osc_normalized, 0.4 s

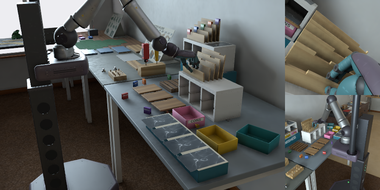R 659 -240 194, 37 -7 -93, 91 -17 37, 1, tips 14 37 124, 24 51 125, 6 55 126, -11 43 56, -22 42 51. Base. Camera -106 -1519 630, 33 87 -36, 93 -36 -3

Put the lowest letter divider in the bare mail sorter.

[0.010, -0.009, -0.009, 0.009, -0.084, 0.012, 1.00, 0.000, 0.000, 0.000, 0.000, 0.000, 0.000, 0.000, 0.000, 0.000, 0.000, 0.000, 0.000, 0.000, 0.000, 0.000, 0.000, 0.000, 0.000]
